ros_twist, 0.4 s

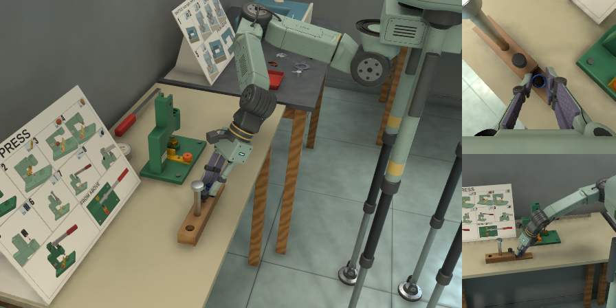R 571 431 47, 35 35 -87, 70 -72 0, 24. Base. Camera 299 1324 788, 20 -80 -57, -96 -27 4

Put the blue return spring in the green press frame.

twist: {linear: {x: 0.000, y: 0.001, z: 0.009}, angular: {x: 0.00, y: 0.00, z: 0.00}}
gripper: {position: 0.000}
cmd_vel: {linear: {x: 0.000, y: 0.000}, angular: {z: 0.000}}
